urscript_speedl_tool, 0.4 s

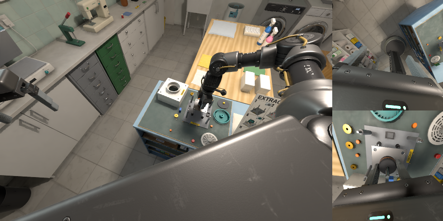R 226 622 437, 0 100 -1, 0 -1 -100, 45. L -386 289 174, 0 100 0, 94 0 34, 110. Base. Head -20 58. Camera 742, 0 85 53, 100 0 0

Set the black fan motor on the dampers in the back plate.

speedl(in_tool([0.001, -0.002, 0.088, 0.00, 0.00, 0.00]), a=5) # right
rq_move(173) # right
speedl(in_tool([0.000, 0.000, 0.000, 0.00, 0.00, 0.00]), a=5) # left
rq_move(0) # left
set_base([0.000, 0.000, 0.000])
set_head([0.00, 0.00])
